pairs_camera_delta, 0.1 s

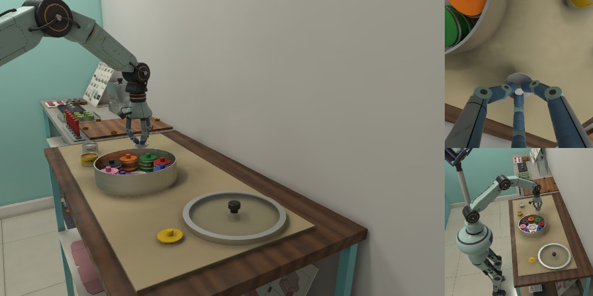R -307 -29 1311, 0 95 31, -53 -27 81, 10, tips 0 -13 146, 12 6 146, -11 6 146. Base. Camera 444, 1 -95 -30

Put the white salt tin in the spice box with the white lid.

position x=-42 y=-17 z=+3 rotation rx=-0.2 ry=-0.1 rz=+0.1 grip=-10 thumb thumb_x=+0 thumb_y=+13 thumb_z=-6 index index_x=-15 index_y=-9 index_z=-10 middle middle_x=+17 middle_y=-9 middle_z=-10 | base forward=+0 left=+0 turn_left=+0.0
